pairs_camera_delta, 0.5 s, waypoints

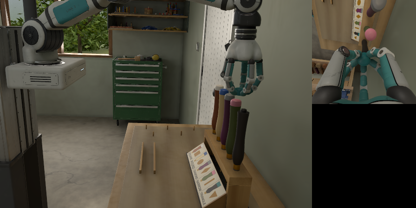R 253 -42 816, -1 96 28, 74 19 -65, 27, tips 0 -22 145, 22 -6 145, 12 18 145, -13 16 145, -20 -8 145. Base. Camera 1418, 3 -96 -27

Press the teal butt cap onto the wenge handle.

position x=+10 y=+28 z=-13 rotation rx=-0.3 ry=-0.9 rz=-1.3 grip=-15 thumb thumb_x=+0 thumb_y=+27 thumb_z=-18 index index_x=-36 index_y=+7 index_z=-27 middle middle_x=-20 middle_y=-29 middle_z=-25 ring ring_x=+22 ring_y=-27 ring_z=-24 little little_x=+35 little_y=+11 little_z=-27 | base forward=+0 left=+0 turn_left=+0.0
